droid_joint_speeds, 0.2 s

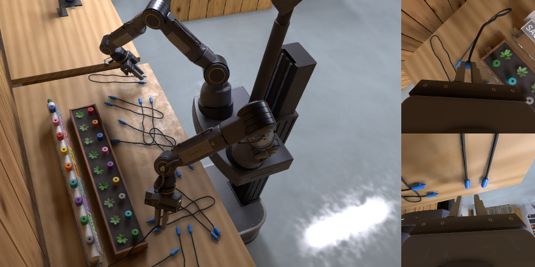R joints 22 43 -27 83 -11 82 164, 304 -465 57, -60 21 -77, -32 -95 0, 28. L joints 0 29 -1 102 -64 53 -97, 509 341 147, 22 46 -86, 71 -68 -19, 13. Torso joints 502. Base. Camera 767 863 1326, -35 -54 -76, -90 41 13

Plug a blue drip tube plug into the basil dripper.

[0.00, 0.00, 0.00, 0.00, 0.00, 0.00, 0.00, 0.74, -0.72, 0.20, -0.41, 0.49, -1.35, 0.13, 2.39, 1.00, 0.000, 0.000, 0.000, 0.00]
